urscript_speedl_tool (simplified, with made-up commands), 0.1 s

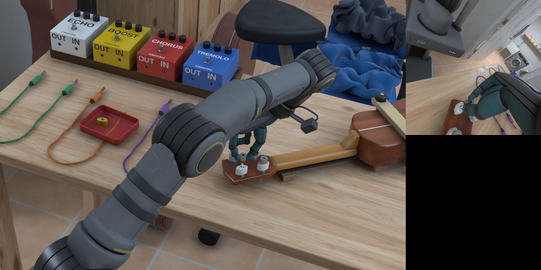R 121 782 914, 0 100 0, -100 0 -4, 1, tips 13 31 104, 13 52 105, 6 37 54. Base. Camera 878, 3 63 78, 100 -5 0

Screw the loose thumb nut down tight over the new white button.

speedl(in_tool([0.000, 0.000, 0.000, 0.00, 0.00, 0.00]), a=5)
rq_move(255)
set_thumb([0.000, 0.000, 0.000])
set_index([0.000, 0.000, 0.000])
set_middle([0.000, 0.000, 0.000])
set_base([0.000, 0.000, 0.00])
